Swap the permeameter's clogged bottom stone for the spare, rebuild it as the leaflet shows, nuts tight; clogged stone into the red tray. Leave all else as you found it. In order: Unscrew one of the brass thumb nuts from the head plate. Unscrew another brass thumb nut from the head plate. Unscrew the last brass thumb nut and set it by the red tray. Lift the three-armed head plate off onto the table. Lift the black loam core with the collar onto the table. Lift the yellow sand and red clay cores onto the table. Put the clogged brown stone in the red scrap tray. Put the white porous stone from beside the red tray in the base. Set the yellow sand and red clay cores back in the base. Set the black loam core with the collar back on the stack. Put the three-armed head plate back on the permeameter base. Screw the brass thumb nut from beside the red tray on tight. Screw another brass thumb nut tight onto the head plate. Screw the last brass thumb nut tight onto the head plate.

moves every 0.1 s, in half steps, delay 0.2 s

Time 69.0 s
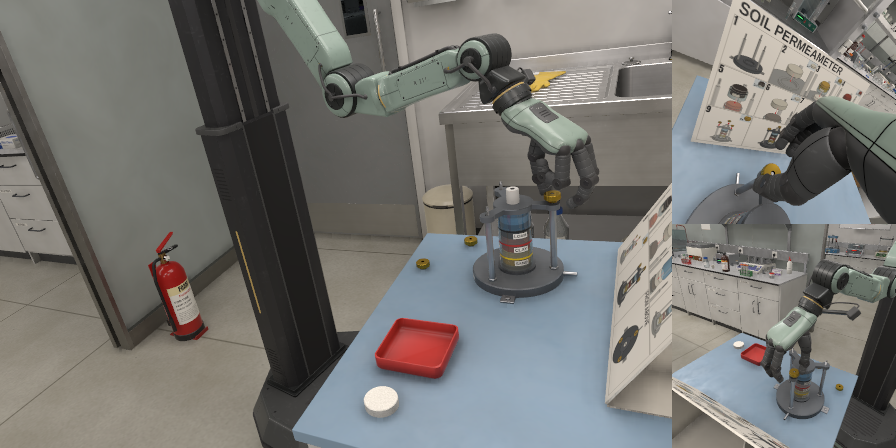C524 R579596459500600501559501419058t527509650i530586650m508586650r486548579e499551543

R541498494t494519499
R542498520t502523499
R535496538t510523499
R515500546t515515499
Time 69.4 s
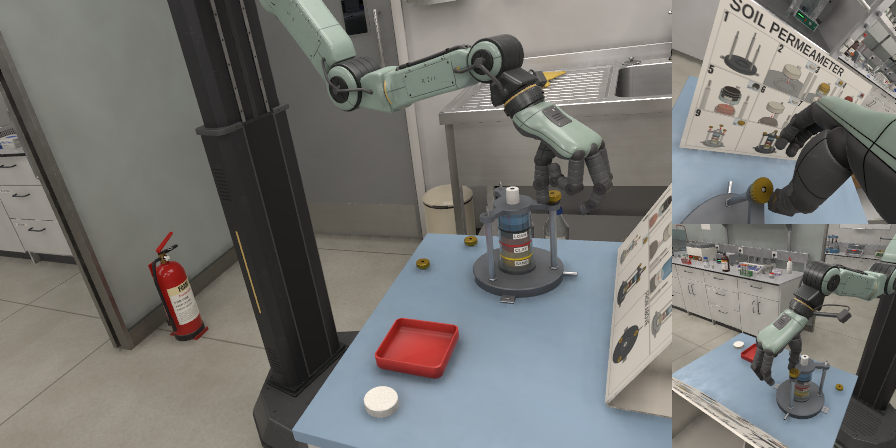C524 R583596457500600500559500420046t506521648i530586650m508586650r486548579e503548540

R497500544t520505501
R476500530t518493503
R460504509t510487503
R455508494t504483504
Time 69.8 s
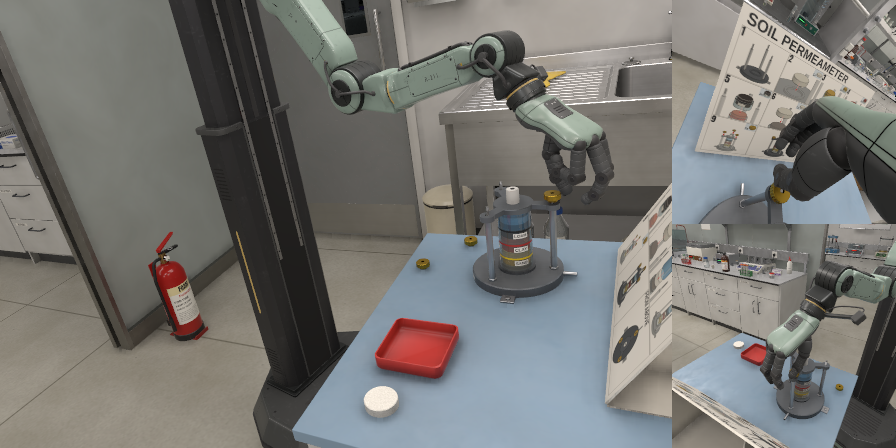C524 R584595464500600499560499420023t524544645i530586650m508586650r486548579e501552545

R461508490t497483504
R471508492t494483504
R486508493t492489502
Rt491498500
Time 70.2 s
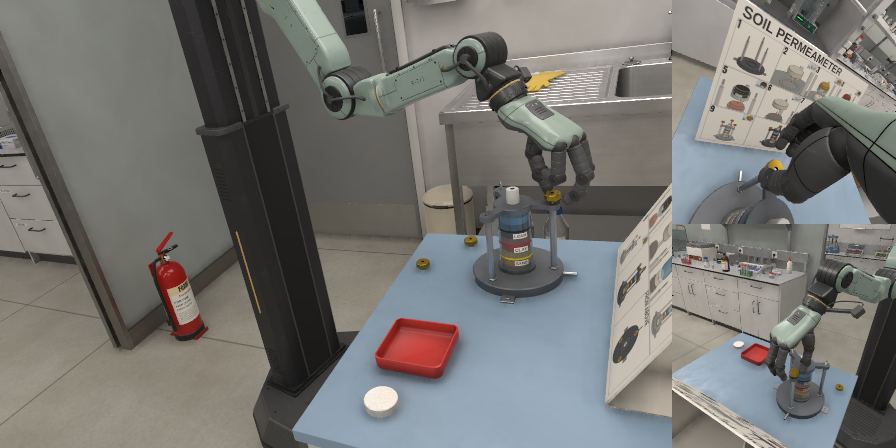C524 R576595463500600500559500419043t528523649i530586650m508586650r486548579e496554546

Rt492503499
R501500503t494505499
hold
Rt500502500
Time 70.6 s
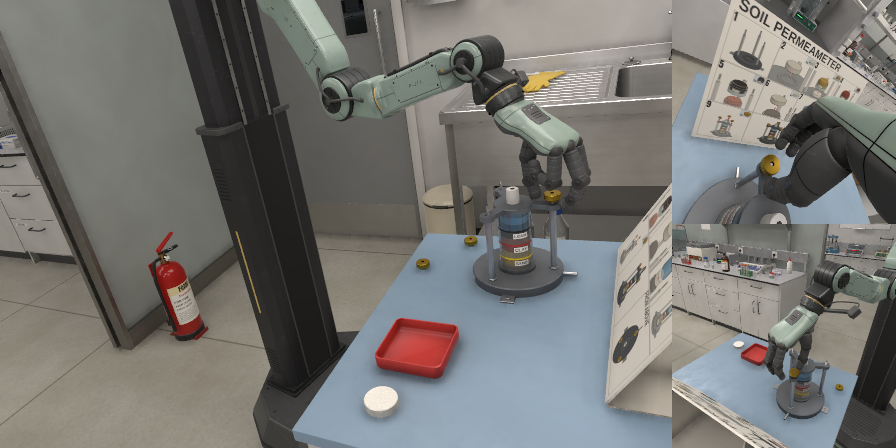C524 R576596463500600500559500419042t520525649i530586650m508586650r486548579e496554546

hold
R503498492t500501500
R507498481
R515498471
R523500466
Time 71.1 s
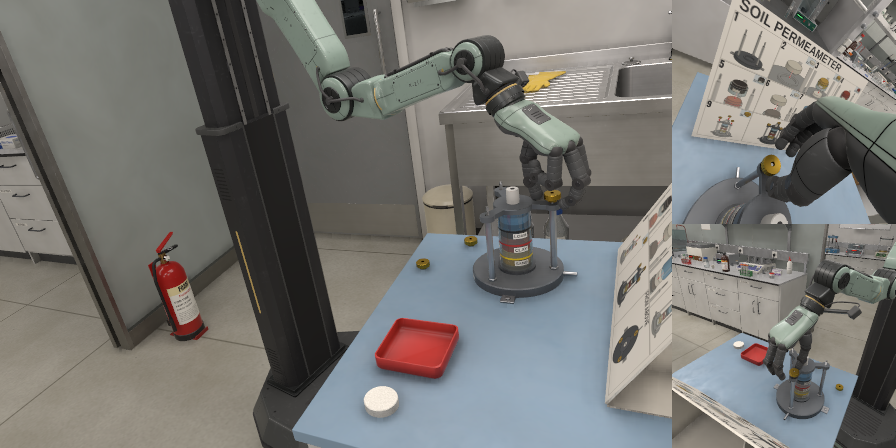C524 R577595461500600500559500419043t519524649i530586650m508586650r486548579e497553545

R531500473t502505500
R540498491t505508500
R539498515
R532500535t508504500
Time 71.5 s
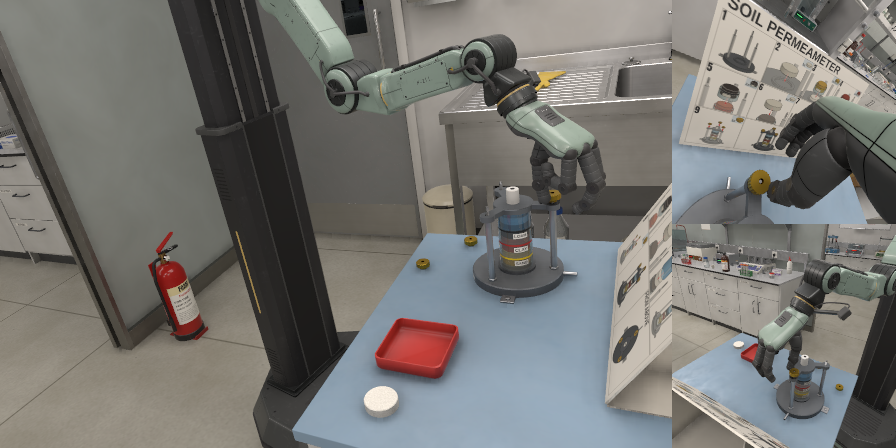C524 R581595455500600500559500419043t514524649i530586650m508586650r486548579e502548539

R511502545t507499500
R489502541t503496500
R473500522t501495500
R464500504t499495500
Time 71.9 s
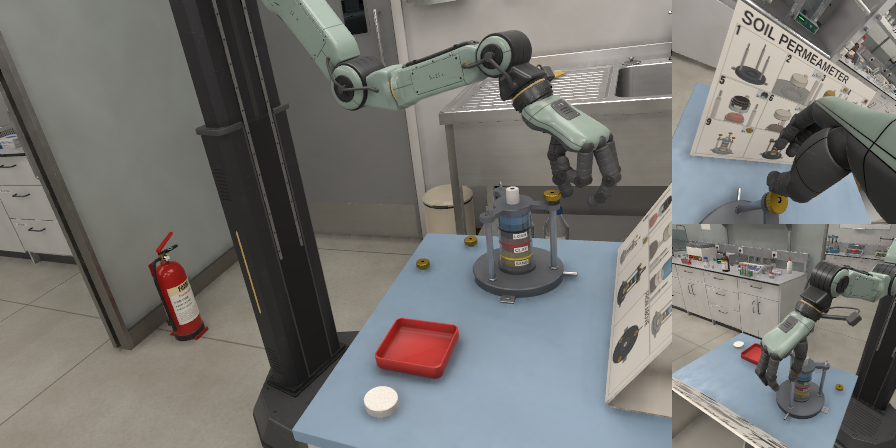C524 R586595462500600500559500419035t523532648i530586650m508586650r486548579e502550544

R464502487t497496500
R472502473t494499500
R489502462t494503500
R513500460t495507500
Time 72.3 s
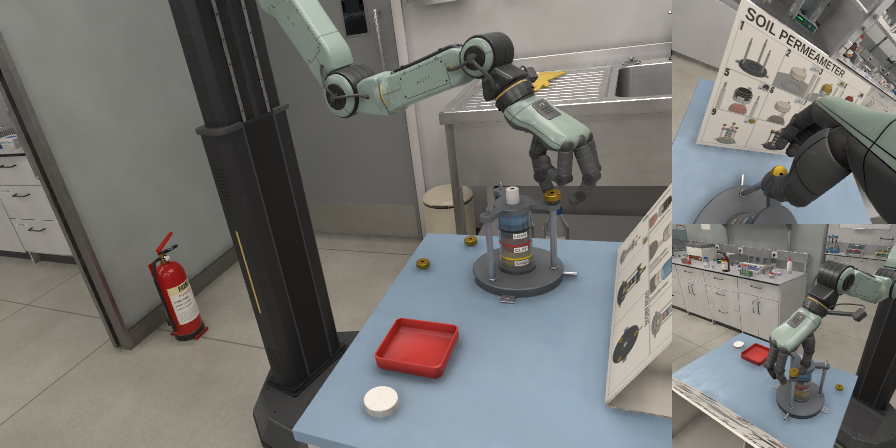C524 R579595463500600500559500419046t525521649i530586650m508586650r486548579e498553545

R530500471t499508500
R540500491t502508500
R538500514t504504500
R530498534t505501500
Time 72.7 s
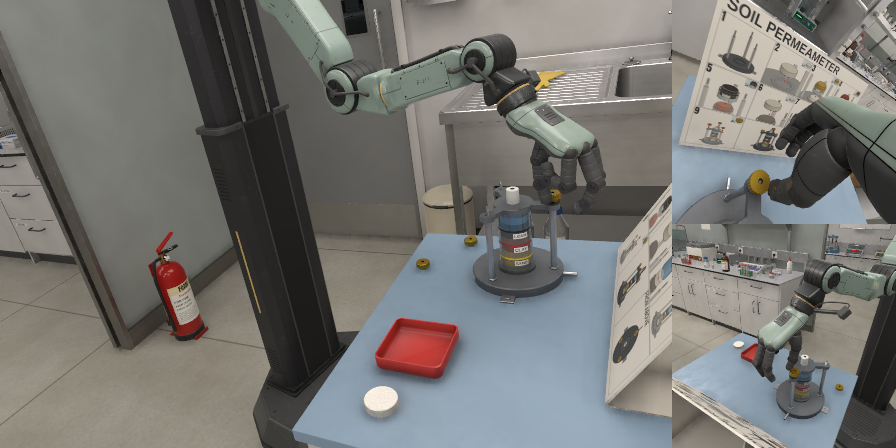C524 R582595455500600500559500419038t515529648i530586650m508586650r486548579e502548540

R510500542t504497500
R488502538t503494501
R473502522t500493501
R464502504t497493501
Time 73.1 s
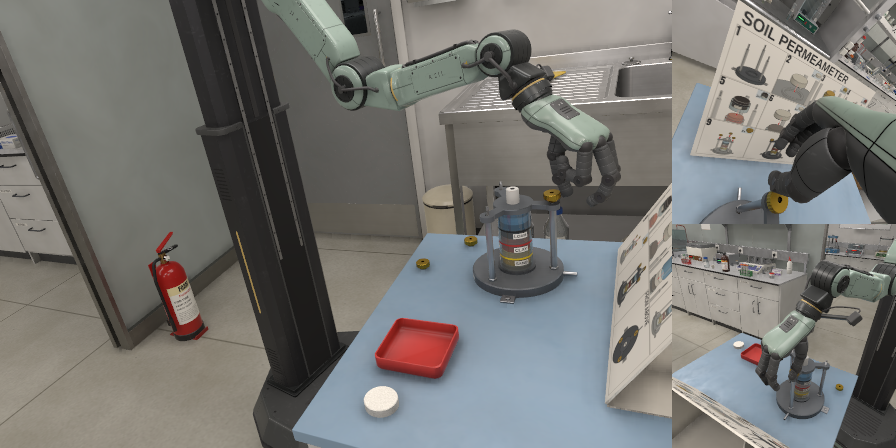C524 R585595463500600500559500419035t523532648i530586650m508586650r486548579e502550544

R461502490t496495500
R459502483t494498500
R472502496t497505499i500498500m500499500
R495504519t500513498i500494499m500495499r500500498
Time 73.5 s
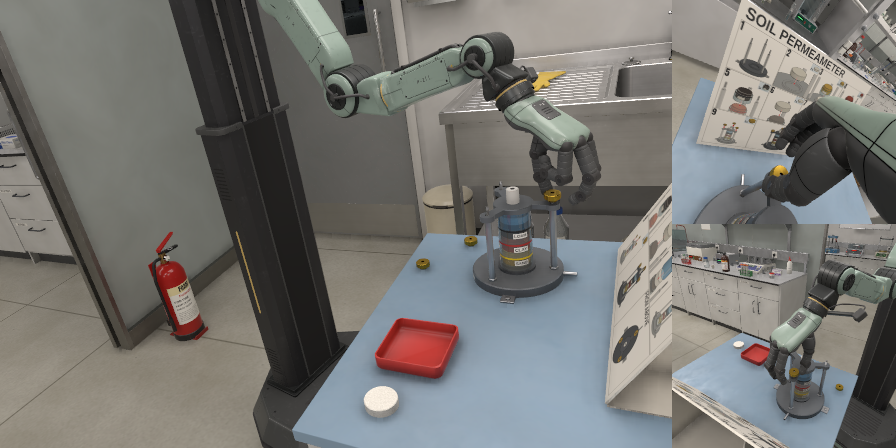C524 R578595463500600500559500419044t522522649i530586650m508586650r486548579e497554546

R507502528t502522495i499490498m500491497r500500496
R506502517t500499500i500501500m500499500r500500501
Rt499493502i500504501m500503501
R501500498t499489503i501506501
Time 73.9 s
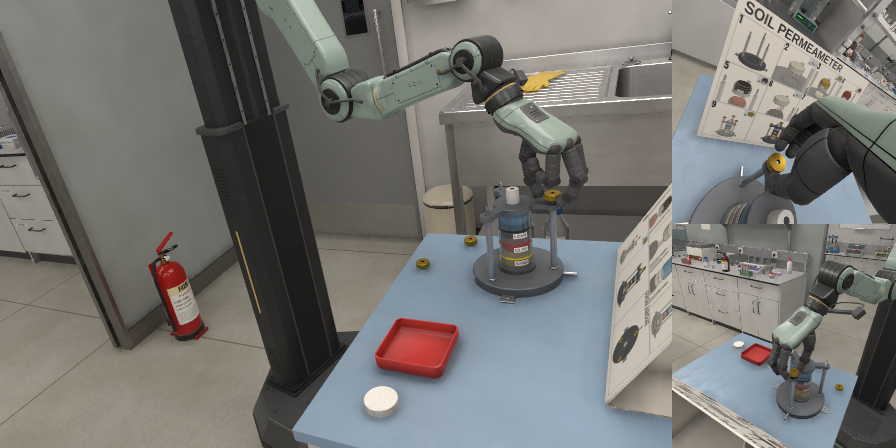C524 R577596466500600500559500419023t520537647i530579649m508580648r486548577e496555548

Rt499497501i501497500m500497501
Ri500494500
Rm500495500
Rt500501500i500495500m500495500
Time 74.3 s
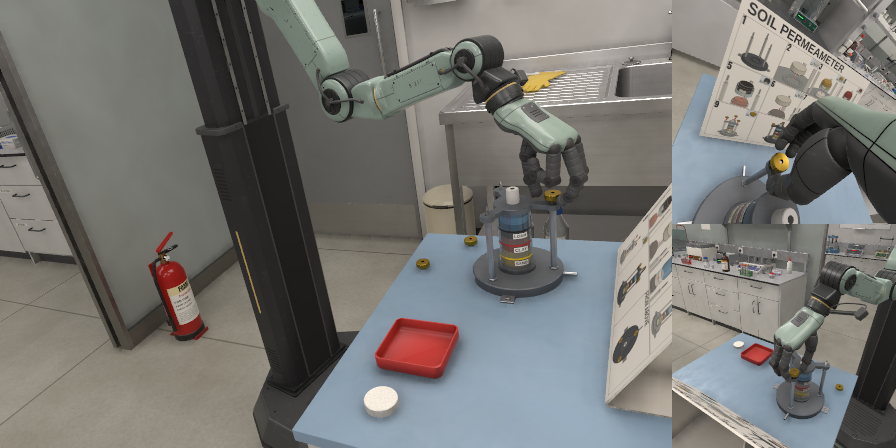C524 R577596466500600500559500419036t519527649i531583650m508582650r486548580e496555548

Rt501513498i499495499m500495498r500500499
Rt504535489i498485495m499485494r500500497
Rt500502500i500499500m500499500r501500500
Rt500504499i500496499m500498499
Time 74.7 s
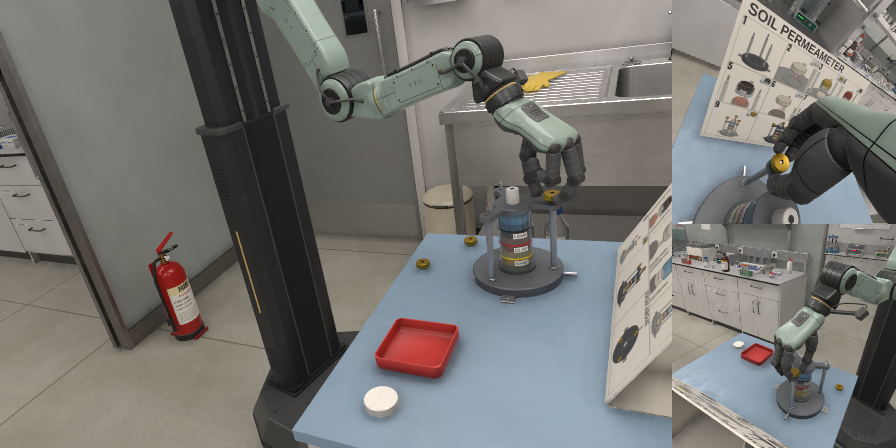C524 R577596466500600500559500419023t520534648i530576650m508576649r486548580e496555548

Rt502522493i498487496m500489496r500500499
Rt505540483i497479492m499481491r499500496
R500498500t504534486i497482494m499484493
R500494500t503530489i498483495m499485494r500500496
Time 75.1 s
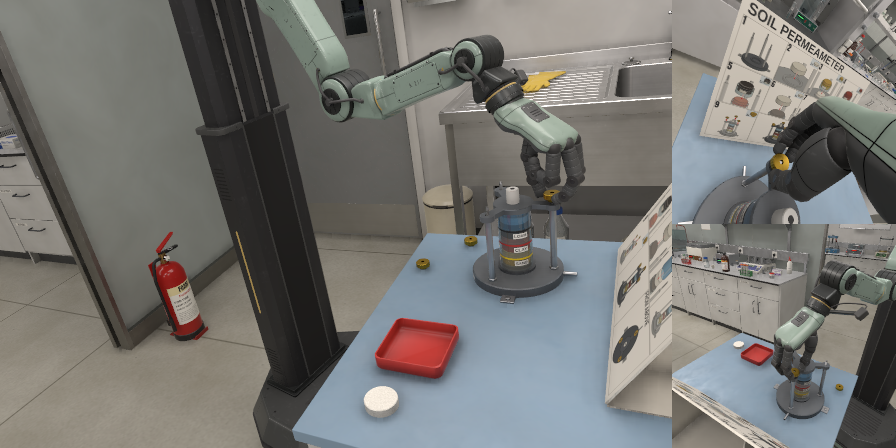C524 R577596466500600500559500419018t520537648i530575650m508574649r487548578e496555548

Rt502524491i498486495m499488495r500500497
R500496500t501519494i498488496m500490496r500501497
Rt501514496i498492497m500493497r500501497
Rt500509497i499494498m500495498r500501497
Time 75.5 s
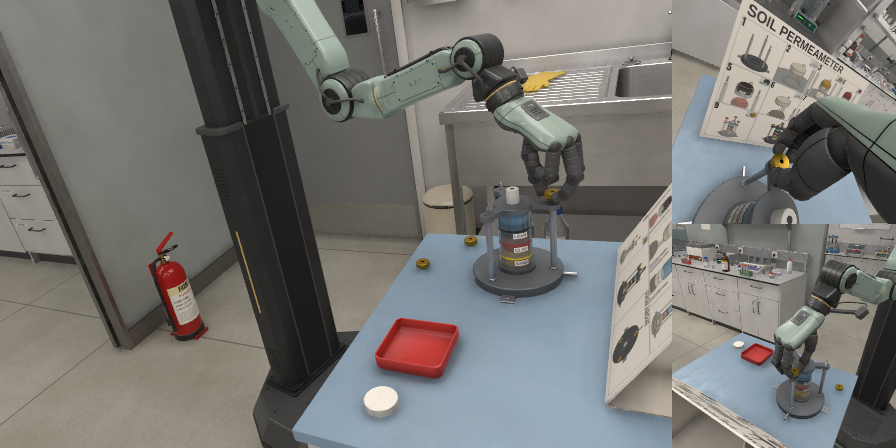C524 R577595466500600500559500419017t520538648i531575650m508574649r486548573e496555548

Rt500507498i499496499m500497499r500501497
R500496500t500504499i500497499m500498499r500501497
R499488502t500507499i499496499r500501498
R499478502t501511497i499494498m500495498r500501499
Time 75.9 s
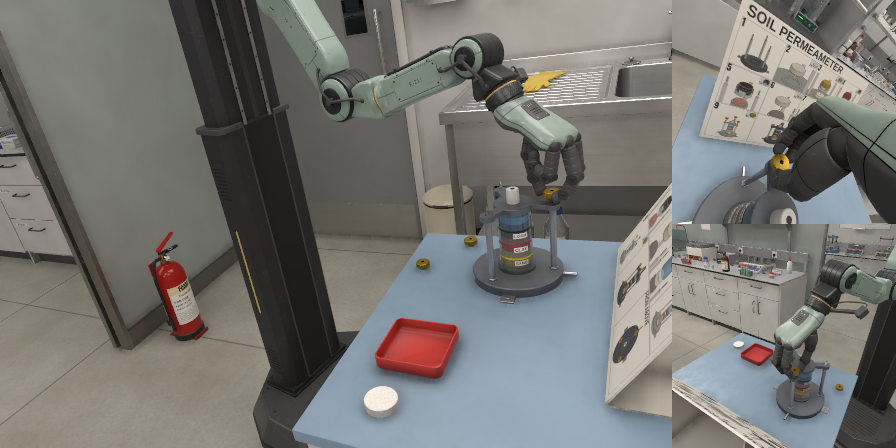C524 R577595466500600500559500419019t520536648i531575650m508574649r486550570e496555548

R500472500t501514496i499493498m500494498r500501499
R500474500t501513496
R500488500t501512497
hold
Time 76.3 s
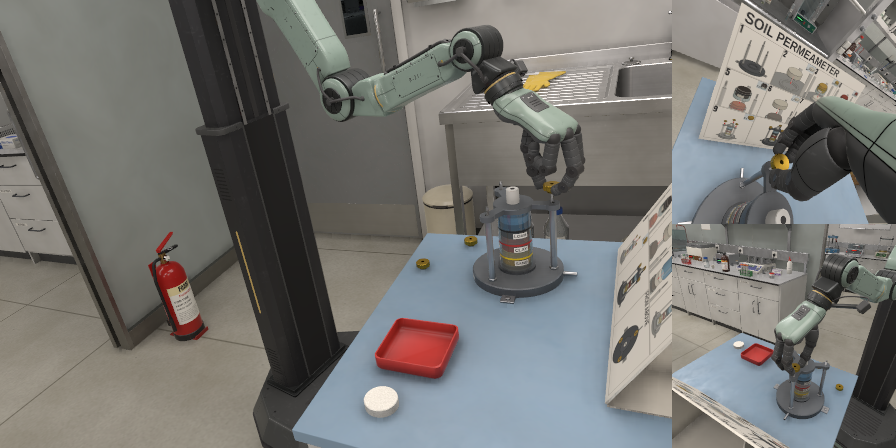C524 R577590466500600500559500419019t520537648i531575650m508574649r486551568e497554547

hold
R483498489500496500500
R461498477500492500500
R441514463500488500500t501511497
